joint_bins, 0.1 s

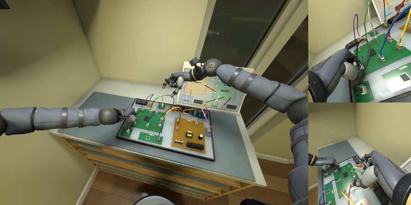R joints 79 52 -79 90 110 -46 18, 590 -135 237, -24 58 -78, 92 38 0, 40, tips 15 9 124, 15 85 125, 6 43 74, -10 40 66, -21 39 60. L joints 84 37 -113 106 34 -40 84, 539 64 63, 1 -19 -98, -94 33 -7, 6, tips 16 -33 124, 16 -63 125, 7 -45 63, -10 -43 56, -22 -42 51. Torso joints 792. Base. Camera 131 -9 626, 70 -8 -71, -11 -99 0

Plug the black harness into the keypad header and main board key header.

131 134 126 137 121 128 137 114 128 128 128 128 128 128 128 128 128 128 128 128 128 128 128 131 130 128 129 132 129 125 25 128 129 128 128 127 128 128 128 128 128 128 128 128 128 128 128 128 128 128
